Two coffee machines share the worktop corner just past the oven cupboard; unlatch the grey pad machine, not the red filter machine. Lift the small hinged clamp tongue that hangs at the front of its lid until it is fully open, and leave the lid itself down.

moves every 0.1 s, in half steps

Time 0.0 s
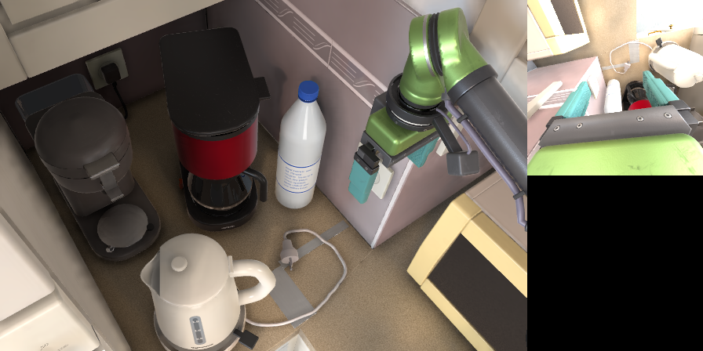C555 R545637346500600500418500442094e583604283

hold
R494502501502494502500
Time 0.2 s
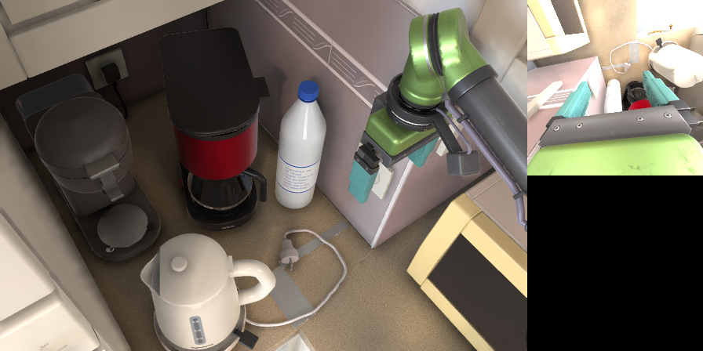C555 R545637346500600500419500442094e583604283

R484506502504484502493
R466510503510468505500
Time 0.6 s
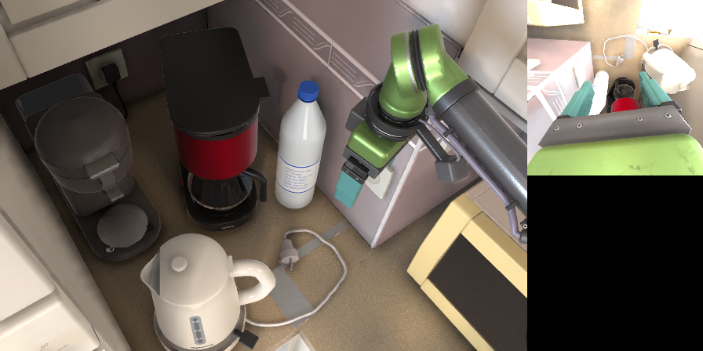C555 R536640347494599508439503421081e583604282

R422520498527430507493
R418520498530426503500
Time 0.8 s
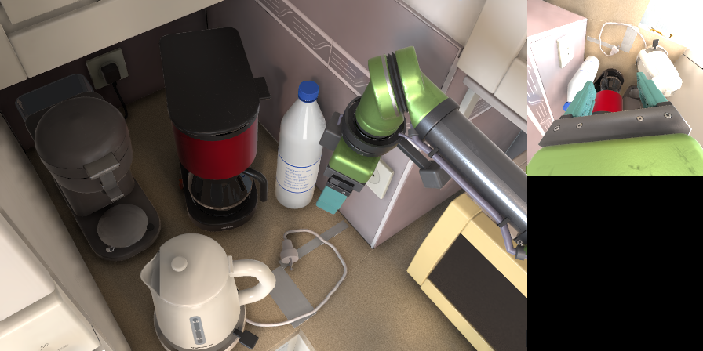C555 R527643347489598517463512408074e583604280

R416520496532424501494
R416518494534426497500
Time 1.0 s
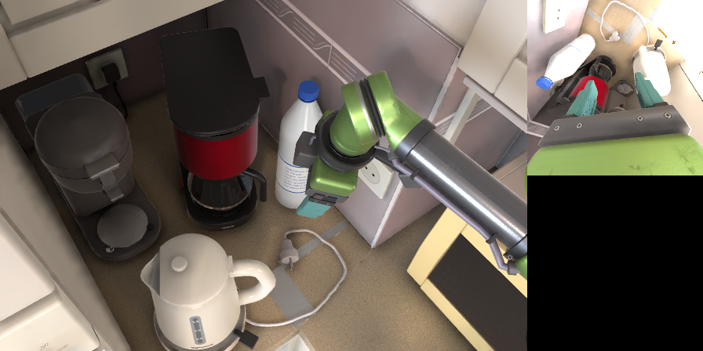C555 R518645346483595525491523403068e583604279

R416518494537428496493
R416518496539428492500
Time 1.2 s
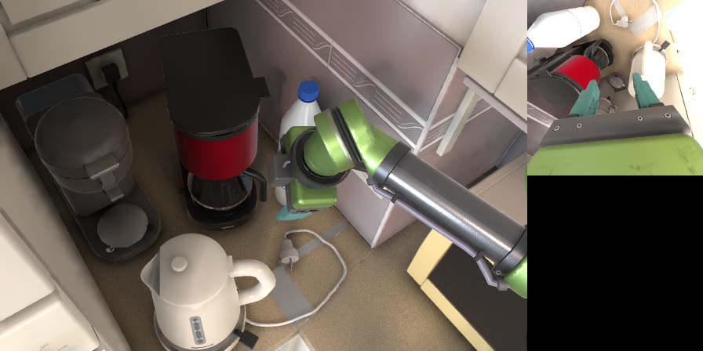C555 R509647345477592533518537409061e582604278

R416518496541430488494
R418518496544432486500
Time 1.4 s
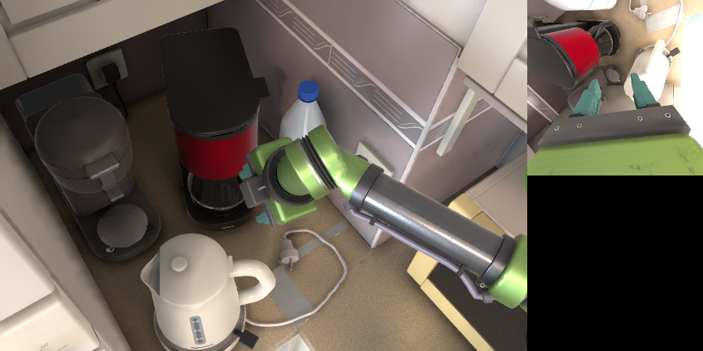C555 R502648345474588539537546419055e581604279

R418518494546434484493
R416516496548436481500
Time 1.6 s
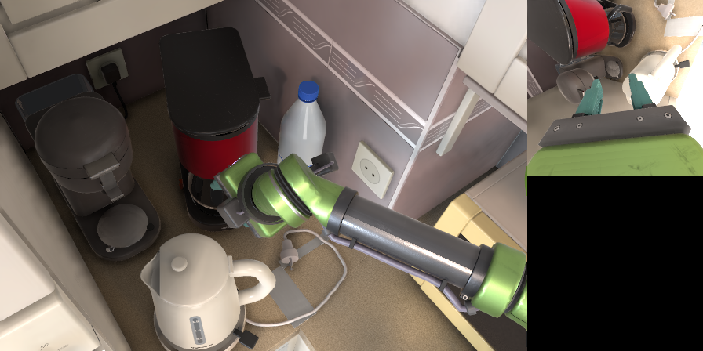C555 R490651344467581548563557447048e579604280

R416518498549438477494
R418518500551442475500
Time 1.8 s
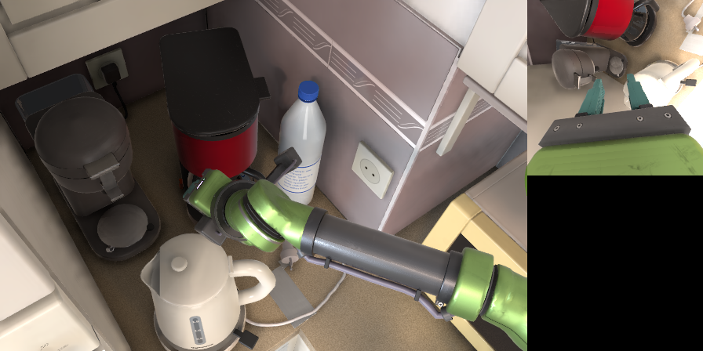C555 R481653344462575554578558475042e575605282

R419518502553444473500
R421520504553448471500
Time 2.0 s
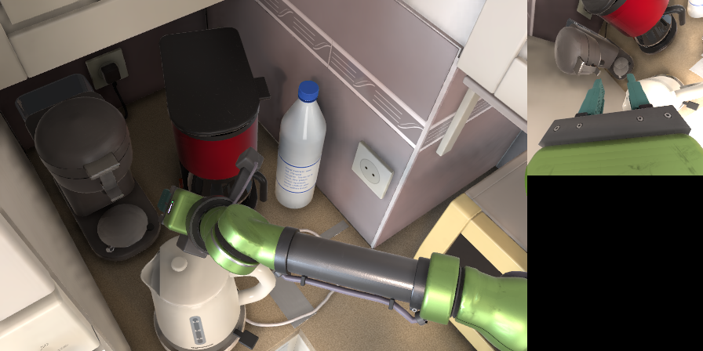C555 R472655344458568560586551504042e571607284

R421520506553452469500
R427520511551456469500
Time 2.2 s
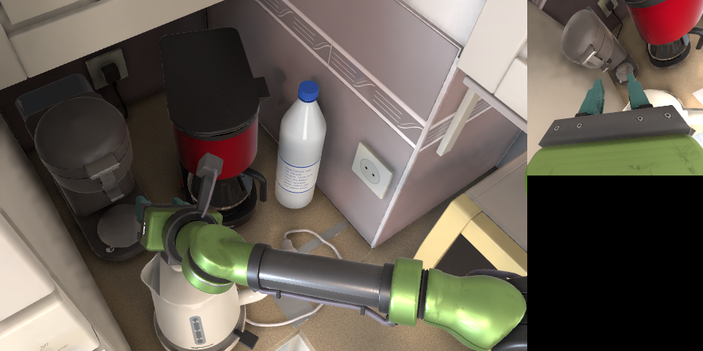C555 R463657345454560565589536528042e565609286

R436520516549462471497
R448518521545470474500
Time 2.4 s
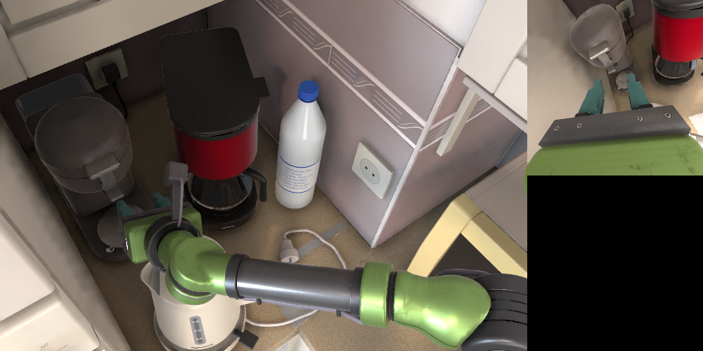C555 R456660347451553569587520546042e559611288

R458516522536476477500
R472514517526482484500
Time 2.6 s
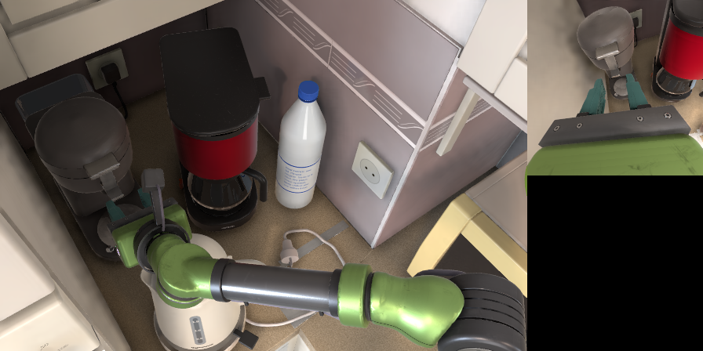C555 R452661349450548572584506554039e555614289

R484508515517490490500
R493504507511494495500
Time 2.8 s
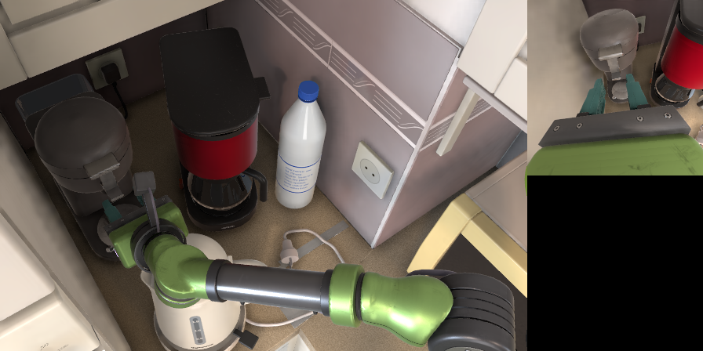C555 R451662350449546573582501557039e553615289

R498502504504498498500
hold
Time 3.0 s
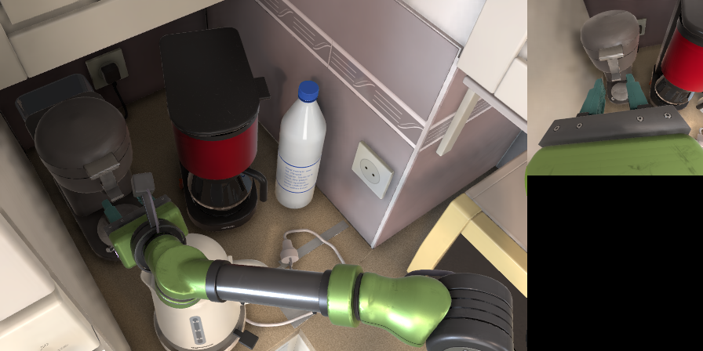C555 R451662350449545573582500558039e553615289

hold
R500502502
R493510511
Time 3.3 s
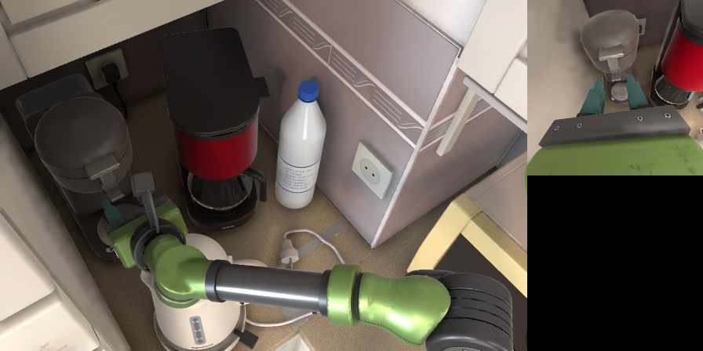C555 R451662351449545573582500558039e552615289

R486520521
R479530530
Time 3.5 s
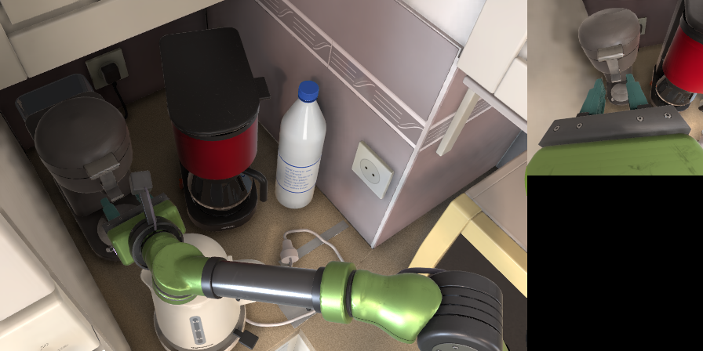C555 R449665353449545573582500558039e550616291

R475536534
R477536534
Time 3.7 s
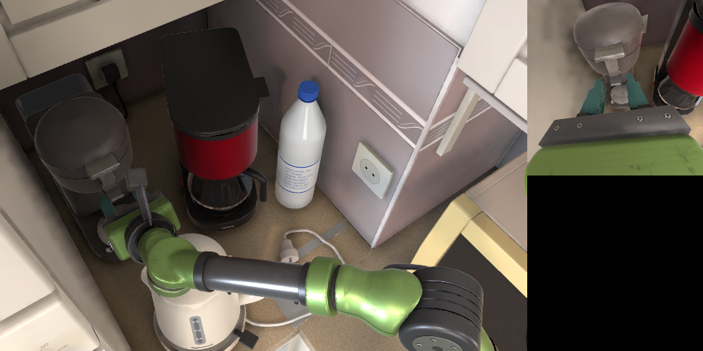C555 R446669357449546573582500558039e547620293

R479530530
R484522523
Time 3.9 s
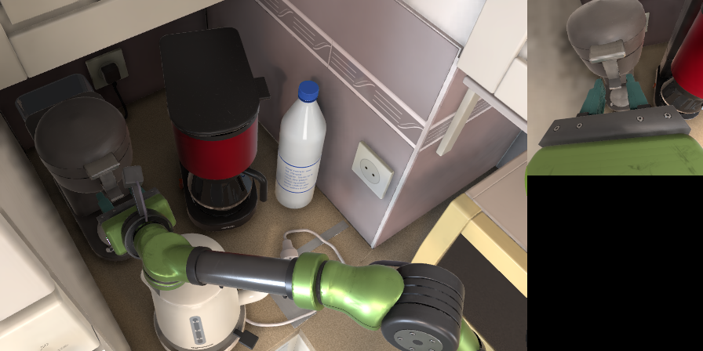C555 R444672360449546573582500558039e544622295

R489514513
R495506506
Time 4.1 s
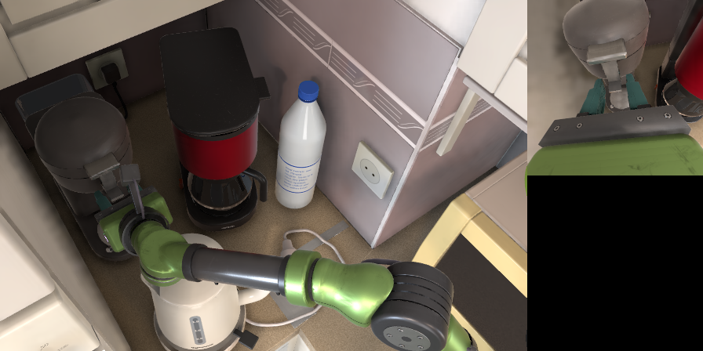C555 R443674362449545573582500558039e542624296

hold
R500500500
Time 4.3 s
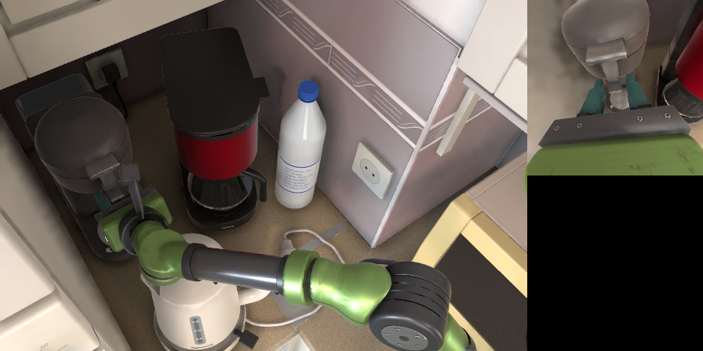C555 R442674362449545573582500558039e542624296

hold
R500500500500498500479
hold
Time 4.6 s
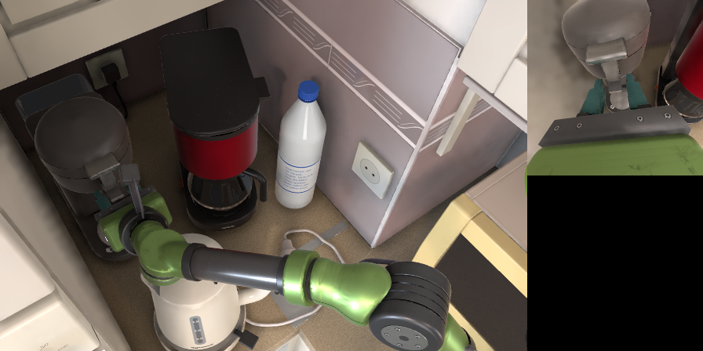C555 R442674362448545573581500558039e542624296

hold
hold
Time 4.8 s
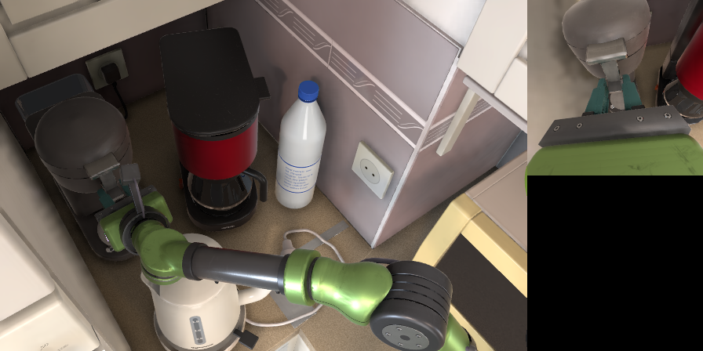C555 R442674362448545572581500559022e542624296

hold
hold
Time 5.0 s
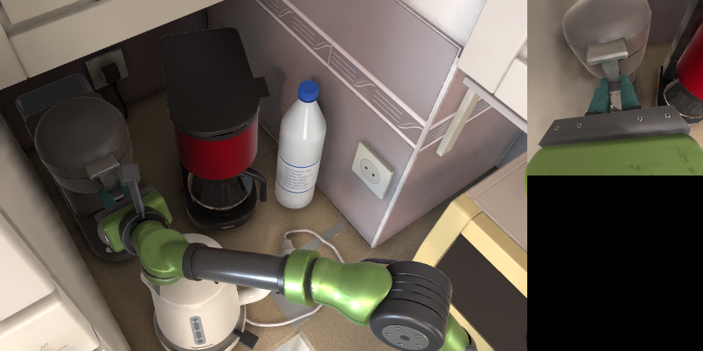C555 R442674362448545572581500558022e542624296

R500500500500500500496
R502500498
R505498494
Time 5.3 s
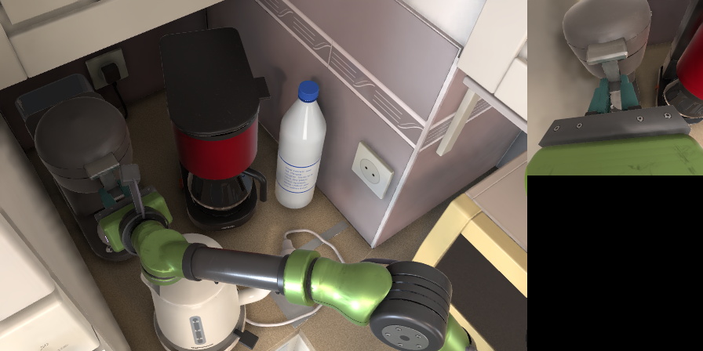C555 R442674362448545572581500558022e542624296

R507496491
R512494485
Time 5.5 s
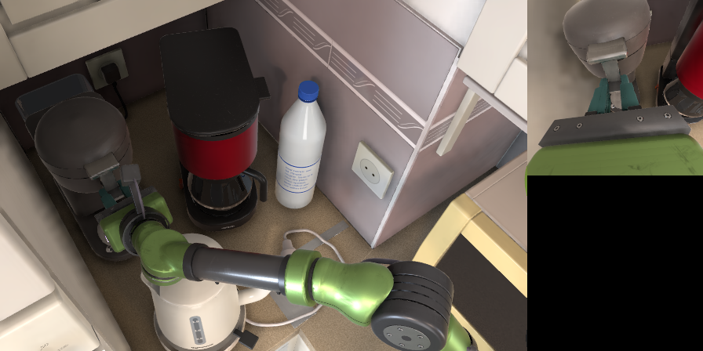C555 R443674361448545572581500558022e543624296

R514492483500500500500
R514494483
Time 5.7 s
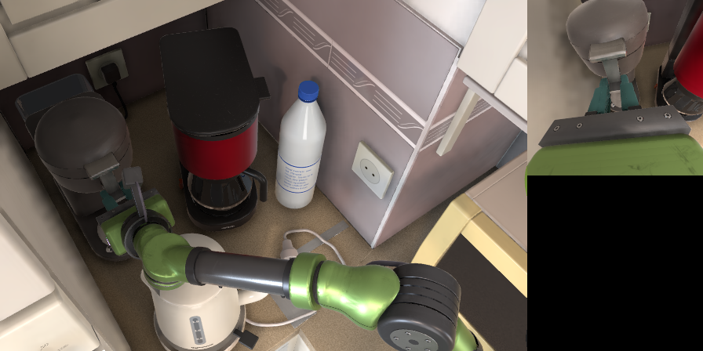C555 R444672359448545573581500558022e544622295

R512494485498500500507
R512494485500500498505
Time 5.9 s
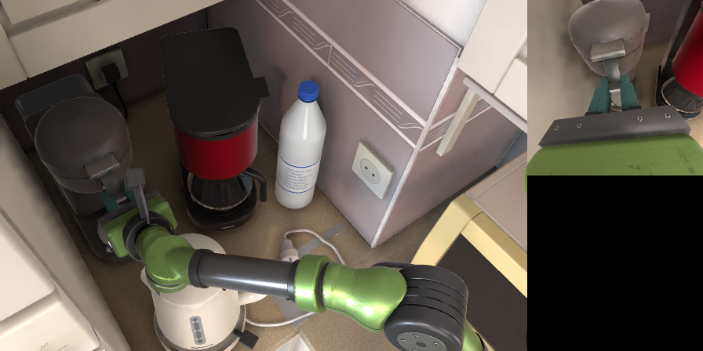C555 R445671358448545573582501558022e545621294

R512494485
R509498489
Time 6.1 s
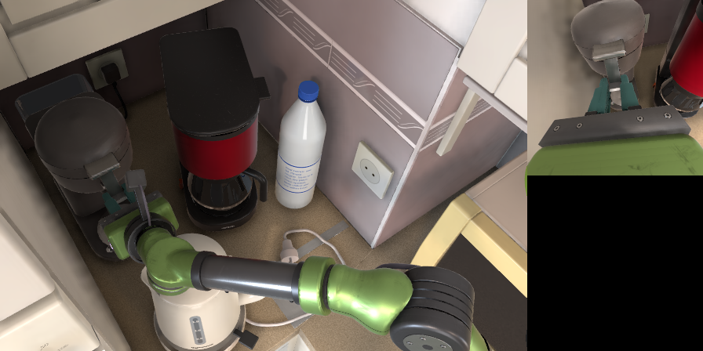C555 R446670357448545573581500558022e546620293

R505502492
R505502492
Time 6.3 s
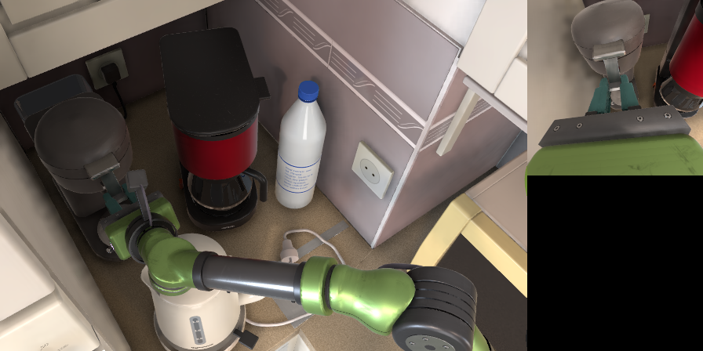C555 R446670357448545573581500558022e547620293

hold
hold
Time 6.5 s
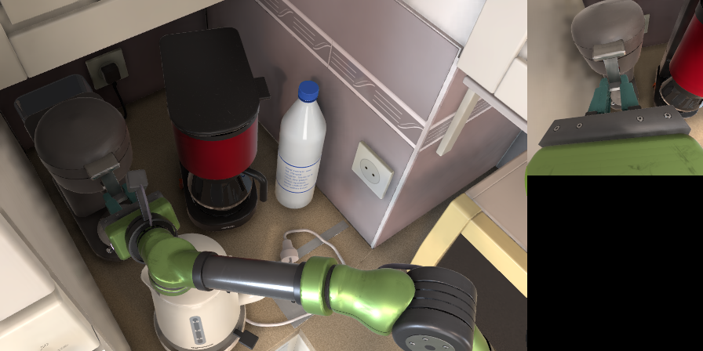C555 R446670357448545573581500558021e547620293

hold
hold
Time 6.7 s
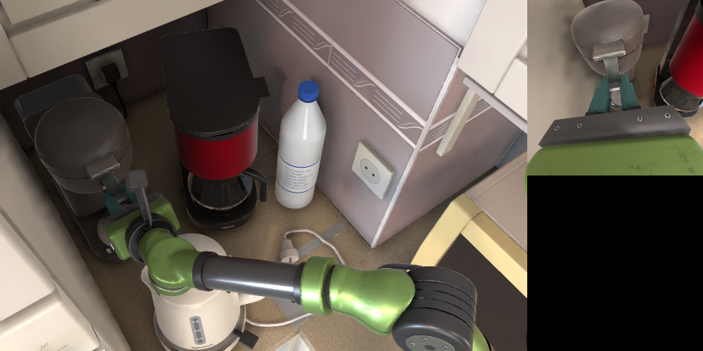C555 R446670357448545573581500558021e547620293

R505502492498502500518
hold
